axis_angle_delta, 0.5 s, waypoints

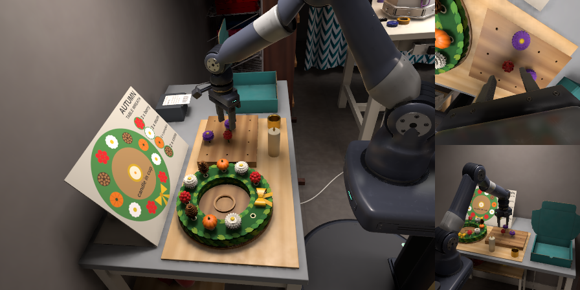R 540 -148 127, 0 0 -100, 71 -70 0, 53. Base. Camera 368 629 695, 21 -74 -64, -98 -17 -12

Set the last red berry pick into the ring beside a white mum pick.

position: 0.1 -0.3 -5.3; rotation: -0.95 -0.28 -0.11 0.3
base: 0.0 0.0 0.0
